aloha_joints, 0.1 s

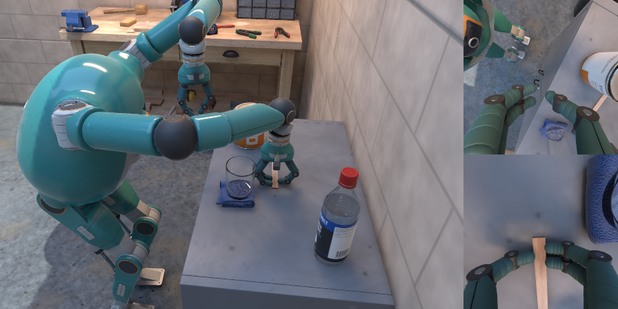R joints 122 55 -92 78 -75 83 46, 598 -164 0, 0 -1 -100, -100 -2 0, 13, tips 0 -17 129, 12 13 131, -12 13 130. L joints 147 43 -80 106 -56 87 115, 350 -36 155, 0 -1 -100, 94 35 -1, 13, tips 0 16 146, 12 -15 146, -12 -15 147. Torso joints 391. Camera 554 -989 683, -8 81 -58, 99 10 1
[2.561, 0.753, -1.402, 1.850, -0.970, 1.514, 1.999, 0.11, 0.000, 0.016, 0.146, 0.012, -0.015, 0.146, -0.012, -0.015, 0.147, 2.124, 0.963, -1.600, 1.361, -1.308, 1.442, 0.801, 0.10, 0.000, -0.017, 0.129, 0.012, 0.013, 0.131, -0.012, 0.013, 0.130, 0.391]

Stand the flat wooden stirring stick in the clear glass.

[2.561, 0.753, -1.401, 1.851, -0.970, 1.514, 2.000, 0.11, 0.000, 0.016, 0.146, 0.012, -0.015, 0.146, -0.012, -0.015, 0.147, 2.156, 0.971, -1.584, 1.350, -1.296, 1.478, 0.785, 0.00, 0.000, -0.014, 0.128, 0.012, 0.011, 0.130, -0.012, 0.011, 0.130, 0.391]
